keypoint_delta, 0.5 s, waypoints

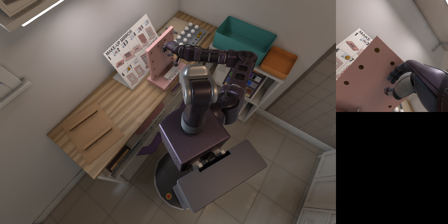R -35 769 758, -32 87 37, -59 -49 64, 16, tips 12 25 104, 20 53 105, 5 53 105, -8 34 55, -18 33 50. Base. Camera 1817, -3 90 43, 100 4 0

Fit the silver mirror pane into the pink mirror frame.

R516499488506505492496498503t501494500i500506500m500506500r500500500l500499500 B500500500
